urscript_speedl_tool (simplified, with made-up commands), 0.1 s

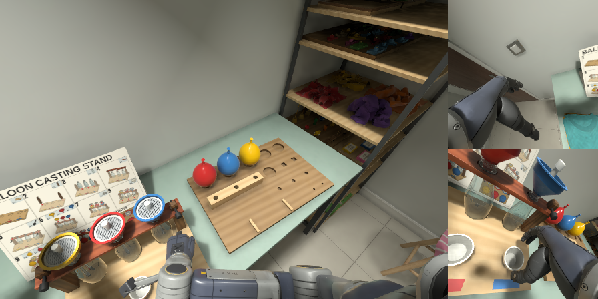R -137 660 196, -1 100 2, -21 -2 98, 72, tips 15 3 124, 24 90 125, 6 90 125, -10 41 66, -21 39 60. L -692 303 -44, 1 100 0, 87 0 -49, 96, tips 15 12 123, 21 -106 124, 4 -106 125, -13 -107 122, -28 -104 102. Base. Camera 1547, 0 70 71, 100 0 0

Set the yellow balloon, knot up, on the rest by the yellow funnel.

right: speedl(in_tool([-0.018, 0.001, -0.007, 0.00, 0.00, 0.00]), a=5)
right: rq_move(81)
right: set_thumb([0.000, 0.047, 0.000])
right: set_index([0.000, -0.042, 0.000])
right: set_middle([0.000, -0.042, 0.000])
right: set_ring([0.000, 0.000, 0.000])
right: set_little([0.000, 0.000, 0.000])
left: speedl(in_tool([0.000, 0.000, 0.000, 0.00, 0.00, 0.00]), a=5)
left: rq_move(0)
left: set_thumb([0.000, 0.000, 0.000])
left: set_index([0.000, 0.000, 0.000])
left: set_middle([0.000, 0.000, 0.000])
left: set_ring([0.000, 0.000, 0.000])
left: set_little([0.000, 0.000, 0.000])
set_base([0.000, 0.000, 0.00])
